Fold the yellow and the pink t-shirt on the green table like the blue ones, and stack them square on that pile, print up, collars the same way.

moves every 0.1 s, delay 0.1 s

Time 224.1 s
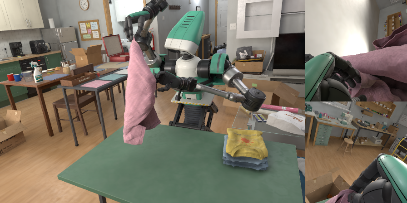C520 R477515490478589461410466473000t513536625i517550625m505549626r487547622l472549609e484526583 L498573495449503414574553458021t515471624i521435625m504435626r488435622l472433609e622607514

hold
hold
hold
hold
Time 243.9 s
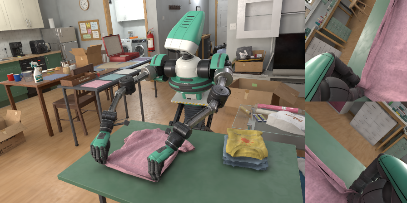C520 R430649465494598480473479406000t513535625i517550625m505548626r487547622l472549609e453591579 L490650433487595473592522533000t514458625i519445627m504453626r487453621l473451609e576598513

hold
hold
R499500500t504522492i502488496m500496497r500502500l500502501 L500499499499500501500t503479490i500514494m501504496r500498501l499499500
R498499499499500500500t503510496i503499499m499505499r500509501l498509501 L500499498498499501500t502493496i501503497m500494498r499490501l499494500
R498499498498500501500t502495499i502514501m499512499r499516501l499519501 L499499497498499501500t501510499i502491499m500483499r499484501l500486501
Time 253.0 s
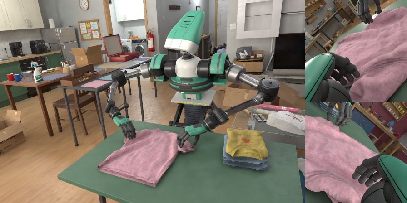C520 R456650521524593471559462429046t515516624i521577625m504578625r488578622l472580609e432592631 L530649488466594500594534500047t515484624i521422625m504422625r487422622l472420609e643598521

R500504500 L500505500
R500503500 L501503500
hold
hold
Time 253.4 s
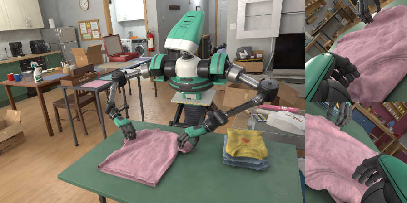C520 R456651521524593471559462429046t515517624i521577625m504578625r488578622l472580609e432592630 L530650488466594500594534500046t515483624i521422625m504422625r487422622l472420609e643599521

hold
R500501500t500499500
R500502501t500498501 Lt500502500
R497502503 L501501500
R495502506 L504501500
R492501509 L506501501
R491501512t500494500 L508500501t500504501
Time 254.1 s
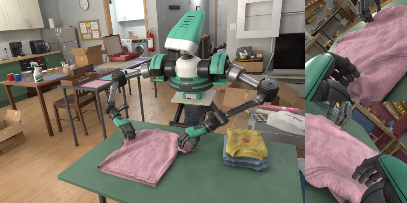C520 R455652523524593471559462429043t515520624i521577625m504578625r488578622l472580609e432592632 L531651488466594500594534500045t515482624i521422625m504422625r487422622l472420609e644598522

R490501513 L508500500
R491501513t499493500 L508501500t500504501
R492501513 L508501501
R492501514t500493501 L509501501t500505500
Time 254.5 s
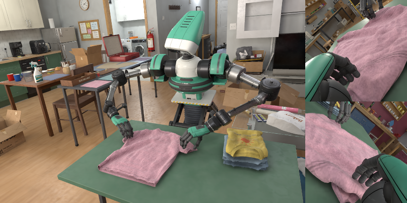C520 R451652528524593471559462429045t515518624i521577625m504578625r488578622l472580609e432591637 L534650488466594500594534500045t515482625i521422625m504422625r487422622l472420609e646597523

R492502514t500493501 L509501501
R493502514 L508501502
R493502515 L508501502t500505500
R494502515t501492500 L508501502
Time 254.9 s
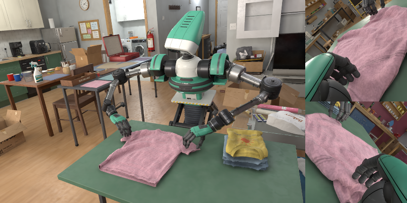C520 R448651534524593471559462429045t514518624i521577625m504578625r488578622l472580609e433590642 L537650489466594500594534500046t515483624i521422625m504422625r487422622l472420609e649596525

R494502516 L508501502
R495502515t501492500 L508501502
R496502512 L506501502
R498502508 L504501501t500505500
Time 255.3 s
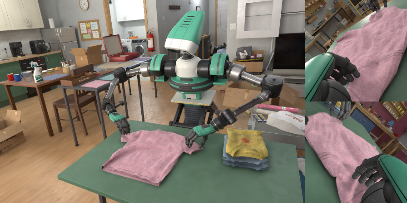C520 R446651540524593471559462429046t514516624i521577625m504578625r488578622l472580609e433588646 L541650489466594500594534500047t515484624i521422625m504422625r487422622l472420609e651595527

R499502505
hold
hold
hold
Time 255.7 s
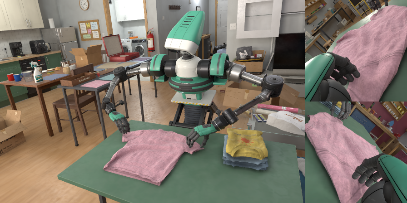C520 R445651542524593471559462429047t514516624i521577625m504578625r488578622l472580609e433588647 L541650489466594500594534500047t515485624i521422625m504422625r487422622l472420609e651595527

R501502504t502492501 L502501504
R503502507501501500500 L504501507500499500500t501504501
R505503511501502500500 L506501511500498499500
R507503514501503500500 L507501513500498499500
R507503515501503500500t503493500 L507501514500498499500
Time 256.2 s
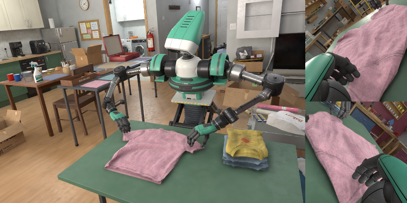C520 R447651545523593471558463427047t514515625i521577625m504578625r488578622l472580609e434586651 L543650493467594499594533501048t514485625i521422625m504422625r487422622l472420609e654592529

R507503514501503500500 L507501514501498499500t501503500
R507503514501503500500t503494500 L507501514501497500500
R507503514501504500500 L507501513500497500500t501502500
R507503514501504500500t503494500 L507501514500498499500
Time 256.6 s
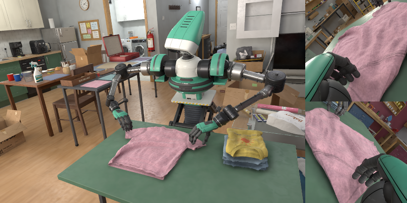C520 R449651550520594471555465424047t514515624i521577625m504578625r488578622l472580609e436582657 L546650498467595498594533505047t515485625i521422625m504422625r487422622l472420609e658589532

R507502514501503500500t504494500 L507501514500498499500
R507502515501503500500 L507501513500498499500t502502500
R506502514501503500500 L507501513501498499500
R505502511501502500500 L505501511501498500500
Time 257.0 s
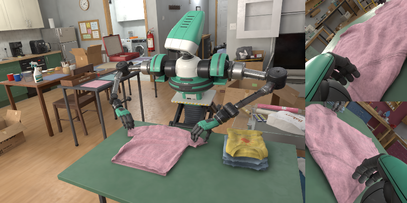C520 R452652556518594472551467421048t516515624i521577625m504578625r488578622l472580609e438579663 L549651503469595497595531508047t515484625i521422625m504422625r487422622l472420609e661585536

R504502507501502500500t501496501 L503501507
R502502504 L501501503t500503500
Lt500503500
L500500501
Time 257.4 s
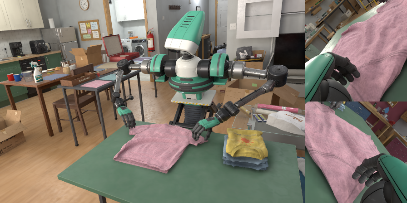C520 R453652559517595472550468420047t516515625i521577625m504578625r488578622l472580609e439578664 L551651506469595497595531509047t516484624i521422625m504422625r487422622l472420609e662584537

Rt501496500
hold
R500500500t499500500i500498500m500498500r500497500l500496500 L500498500500500499500t500499500i500503500m500502500r500503500l500502500
R500490500501500500500t499504500i500496500m500495500r500495500l500494500 L499488500500500498500t500496500i500505500m500505500r500505500l500504500
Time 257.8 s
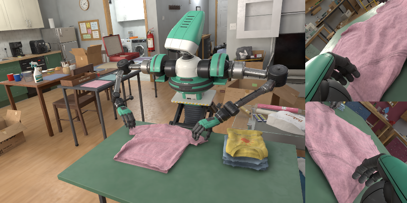C520 R453652559517595473550468419047t516515624i521577625m504578625r488578622l472579609e439578664 L551650506470595497595531509047t516484624i521423625m504423625r487422622l472420609e662584537

R500478498502500501500i500496500r500495500e502498506 L498476500500500498500i500505500r500505500
R499471494502499503500t500505500i500496500m500495500r500496500 L495471502500500497500t499496500i500505500m500505500r500505500l500504500
R497471488503498504500t500501500i500500501m500500501r500497500l500498500 L490472505500501495500t499496500i500505500m500505500r500504500l500504500
R494474475504498504500t500505499i500498500m500499500r500495500l500496500 L479476510501501495500t500496500r500503500l500504500
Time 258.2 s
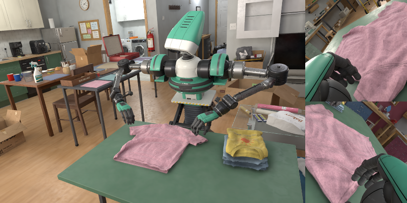C520 R452641556514596476552473419038t515520625i521573625m504572625r488572622l472574609e439577665 L549640507474597497596526509036t515480624i521429625m504429625r487429622l472426609e662583536

R489477463504498504500t500502500m500499500r500499500l501500500 L469480515501501495500t500496500i500502500
R486481454504498504500t500505499i500497499m500498499 L461483519500501495500t500498500i500501500e472518470
R486484450504498505500t501511498i500494499m500496499l500502500 L456485523500501495500t501491498i500505499m500502499
R488488452503498505500t500502500i500499500m500499500e489511449 L455489524501501495500t500499500i500501500m500501500
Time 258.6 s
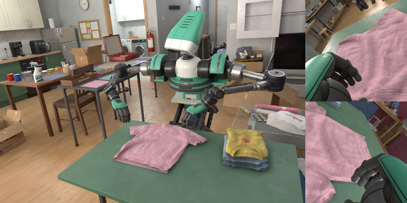C520 R447633538508598483556481419030t515525624i521570625m504571625r488571622l473573609e433584648 L534632515482598498598518507028t515475624i521432625m504431625r487430622l472428609e650590525

R489492457503498505500t500497501i500501501e494507452 L457493524501501496500i500499500m500500501
R491496465502498505500t499494501 L459497523500501497500m500499501
R493499471500497504500m500501500 L461499523500502497500
R494500475499497504500 L461501523500502498500
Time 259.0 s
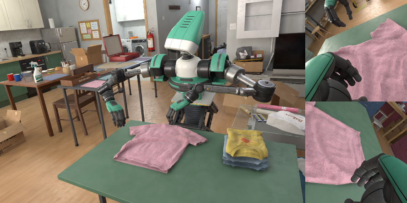C520 R442631523503599486560487421033t515523624i521571626m504570625r488571622l472574609e431587630 L516631525488599499599512505029t515475624i521432625m504431626r487430622l472428609e629598513

R495501476500497504500 L461500522500502498500
R496501478500497504500 L461500522500502498500
R496501479500498504500 L461501522500502498500e450504493
R496501480500498504500 L461501522500502498500e451501496
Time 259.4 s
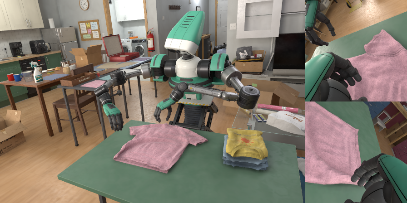C520 R440631513498599487563491423033t515523624i521571626m504571625r488571622l472574609e432588619 L500631535492600500600508502029t515475624i521432625m504431626r487430622l472428609e607601509

R497501480500497504500 L461501522500502498500e451501500
R498501480499497504500 L461502522500502499500e452501504
R498502480499497504500 L461503522500502499500
R498503480500497504500 L462504522500501498500
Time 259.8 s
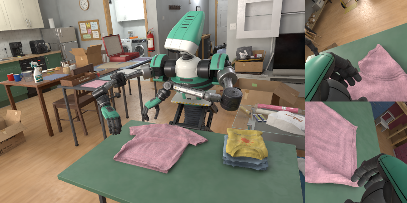C520 R438632504493599487567494426033t515523624i521571626m504571625r488571622l472574609e435589609 L483632544495600500600505499029t515475624i521432625m504431626r487430622l472428609e587602511

R499504480500497503500 L462505521500501498500
R500506480499497503500 L463508521500501499500
R501508480499497504500e510499480 L463511521500501499500
R502509480499497504500e511499480 L463513521500501499500
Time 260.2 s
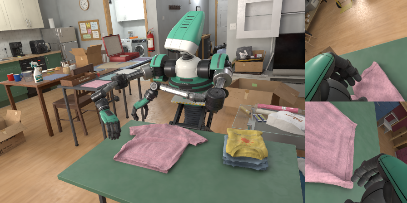C520 R438635495489598486571498429033t515523624i521571626m504571625r488571622l472574609e439589599 L467636553499600500600501498029t515475624i521432625m504431626r487430622l472428609e569602517

R502509482499498503500e511500480 L464513520499501499500e465493519
R502507486499498502500 L472511515500501500500e473487513
R501504491499499502500 L481507509500501500500e483485507
R501502496 L492504504e492491503
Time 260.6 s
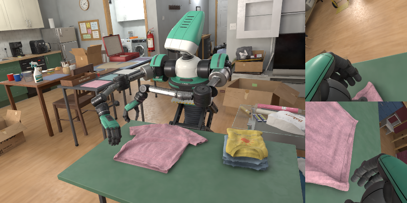C520 R438638489486598485573499431033t515523624i521571626m504571625r488571622l472574609e442589592 L455641560501600500600499496029t515475624i521432625m504431626r487430622l472428609e557597524

R501500499500500501500 L498501501
hold
hold
R502502498 L501502499
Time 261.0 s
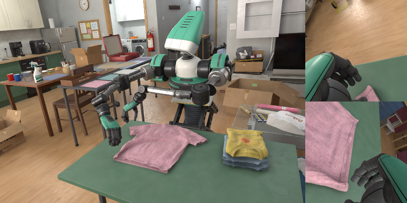C520 R439638489486598485573500431033t515523624i521571626m504571625r488571622l472574609e443589592 L454641560500600500600500496029t515475624i521432625m504431626r487430622l472428609e556596524

R504505496500499500500 L502505499
R507508494 L502507498
R508509494500499500500 L503509498
R507509494500498500500 L503510498
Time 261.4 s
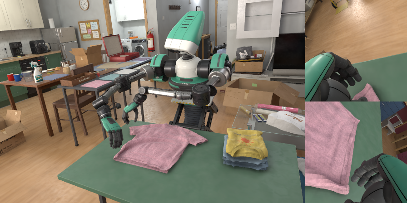C520 R441641487486598485574500432033t515523624i521571626m504571625r488571622l472574609e445591589 L455644560500600500600500496029t515475624i521432625m504431626r487430622l472428609e557598524

R506510495 L502510498
R505511496500499500500 L501509498
R503511497500499500500 L501509499
R503511498 L501509500
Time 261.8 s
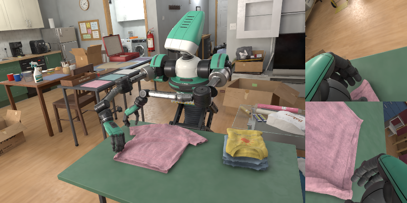C520 R443646485486598485575500434033t515523624i521571626m504571625r488571622l472574609e447593587 L456648559500600500600500496029t515475624i521432625m504431626r487430622l472428609e558600524

R502512499 L501509500
R501513499 L501509500
R501512499 L500509500
R501509499 L500507500
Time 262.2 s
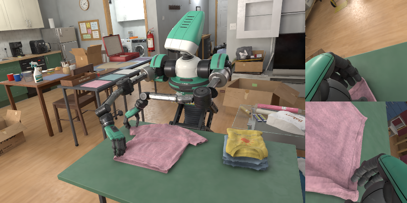C520 R444652484487598485575500434033t515523624i521571626m504571625r488571622l472574609e448595586 L456652559500600500600500496029t515475624i521432625m504431626r487430622l472428609e558602524

R500506500 L500504500
hold
hold
hold
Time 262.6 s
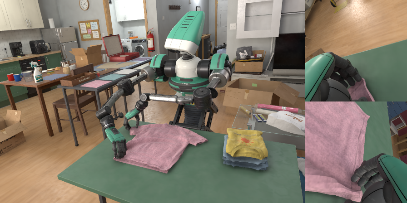C520 R444653484487598484575500434033t515523624i521571626m504571625r488571622l472574609e449596585 L456653559500600500600500496029t515475624i521432625m504432625r487430622l472428609e558603524

Rt500505500i500494499m500496500r500495500l500495500 L501501500t500495500i500504500m500505500r500505500l500505500
R499500501 L502502500
Ri500494500m500496500r500495500l500495500 L502502500t500495500i500504500m500505500r500506500l500505500
R498500502t500504500i500496500m500495500r500495500l500495500 L503502500t500496500i500504500m500505500r500506500l500506500
R498500502i500496500r500495500l500495500 L503502500t500496500i500504500m500505500r500506500l500506500
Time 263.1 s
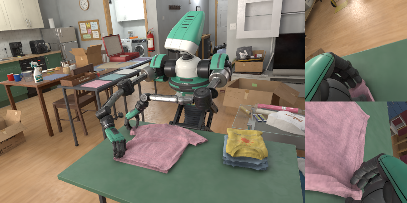C520 R443653485486598484575500434022t515528624i521564625m504566625r488565622l472568609e449596586 L456653559500600500600500496018t515470624i521436625m504437625r487437622l472434609e559603524

R498500502t500504500i500495500m500495500r500495500l501495500 L503502500t500496500i500504500m500505500r500506500l500506500
R498500502t500504500i500496500m500495500r500494500l501495500 L504502500t500496500i500504500m500504500r500506500l500506500
R498500502t500504500i500496500m500495500r500495500l500495500 L504502500t500496500i500504500m500504500r500506500l500506500
R498500502t500504500i500495500m500495500r500494500l500495500 L503502500t500496500i500504500m500504500r500506500l501506500
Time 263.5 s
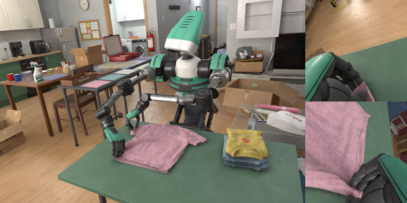C520 R442653485486598484575500434012t515532624i521559625m504560625r488558622l473561609e448596587 L458653559500600500600500496008t515465624i521441625m504443625r487445622l472442610e560603523

R498499502t500504500m500495500r500494500l500495500 L503502500t500496500i500504500m500504500r500506500l501506500
R498499501t500504500i500495500m500495500r500494500l500495500 L503502500t500495500i500504500m500504500r500506500l500506500
Rt500504500i500495500m500495500r500494500l500495500 L503502500t500495500i500505500m500504500r500505499l500505500
Rt500504500i500495500m500495500r500494500l500495500 Lt500494500i500505500m500505500
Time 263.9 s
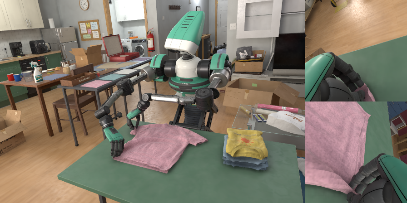C520 R442653486487598484575500434002t515537624i521554626m504554625r488551622l472555609e448596587 L459653559500600500600500496001t515462625i521445626m504447625r487452622l472449610e561603523

R500500501t500504500i500494499m500495500l500495500 L501502500t499493500i500506500m500505500
Rt500505500i500494499m500495500l500495500 Lt500494499i500507498m500506499
Rt500507500m500495500 Lt500493498i500505499m500502499
Rt500508499 Lt501485495i499508497m501504498
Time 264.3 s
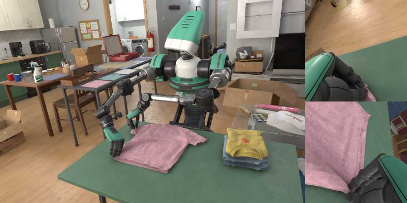C520 R442653486487598484575500434000t515537626i522551626m504549626r488547622l472549609e448596587 L459653559500600500600500496000t515463626i522447626m504449626r487453621l472451610e561603523

Rt501511497i499494498m501497499 Lt501478492i498511496m501506497
Rt502518493i498490496m501494497 Lt502476491i498512495
Rt502524491i498487495m501493496
hold
hold
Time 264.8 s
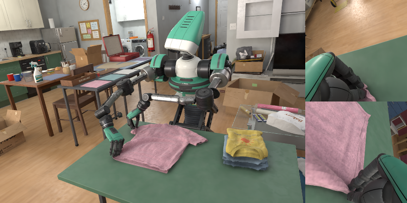C520 R442653486486598484575500434000t515538626i523549625m504549626r488547622l472548609e448596587 L459653559500600500600500496000t515462626i520447626m504449626r487453621l472451610e561603523

hold
R501497499 L503495499500501501500
R502495499500500501500i496489495 L506487498500502503500e509493492
R503492498501500502500 L509478496500504505500
R504491498502500502500 L512474495501505506500
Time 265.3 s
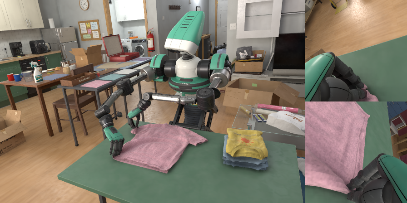C520 R442652486486598485575501434000t514539625i522550626m504549626r488547622l472548609e448595587 L460650558497600500600503494000t515461626i520447626m504449626r487453621l472451610e564601520

R506492498502500502500i498487495 L515474493501506506500
R506492497502499503500 L516475492501508506500
R507492497502499504500 L519477491501510506500
R508493496502499504500 L521478490502511506500
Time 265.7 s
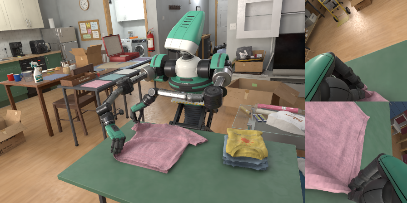C520 R444648485482598488576506435000t514539625i522550626m504549626r488547622l472548609e448593585 L466639555488599502598512484000t515461626i520447626m504449626r487453621l472451610e575599514

R509494496502499504500 L523482488502511506500
R509495496502499504500 L523486488502511506500
R509497496502499504500 L524492488502511506500
R509497495502499504500 L524495488503511506500e533502494
